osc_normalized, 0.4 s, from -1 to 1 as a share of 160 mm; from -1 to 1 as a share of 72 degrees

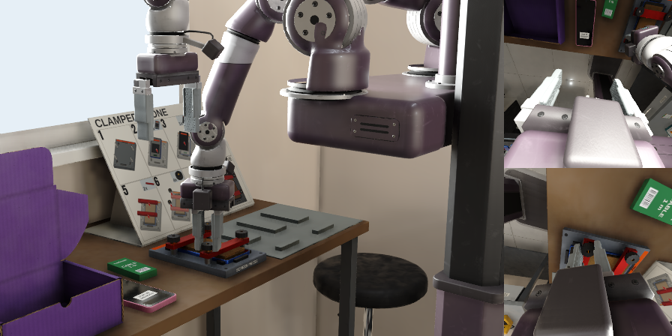R 371 116 53, 0 0 -100, 89 47 0, 24. L 310 270 303, 0 0 -100, 0 -100 0, 94. Base. Camera -544 1087 497, 62 -75 -22, -77 -64 0

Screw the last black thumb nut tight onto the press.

[-0.008, 0.002, 0.000, -0.001, -0.001, -0.695, 0.70, 0.000, 0.000, 0.000, 0.000, 0.000, 0.000, -1.00, 0.000, 0.000, 0.000]
